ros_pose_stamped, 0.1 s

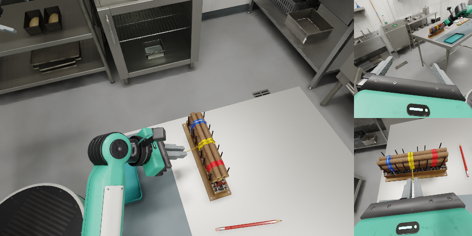R 436 -644 945, 51 -56 -65, -73 -68 0, 7. L 648 28 1076, 20 -95 -25, -91 -8 -41, 110. Camera 199 -746 1518, 49 22 -84, 38 -93 -3
right_pose: {position: {x: 0.4359, y: -0.6441, z: 0.9448}, orientation: {x: 0.832, y: -0.364, z: 0.383, w: 0.170}}
right_gripper: {position: 0.0069}
left_pose: {position: {x: 0.6475, y: 0.0281, z: 1.0761}, orientation: {x: 0.491, y: -0.619, z: 0.548, w: 0.274}}
left_gripper: {position: 0.1100}

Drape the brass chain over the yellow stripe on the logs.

right_pose: {position: {x: 0.4461, y: -0.6560, z: 0.9254}, orientation: {x: 0.832, y: -0.363, z: 0.383, w: 0.169}}
right_gripper: {position: 0.0000}
left_pose: {position: {x: 0.6476, y: 0.0283, z: 1.0760}, orientation: {x: 0.491, y: -0.619, z: 0.548, w: 0.274}}
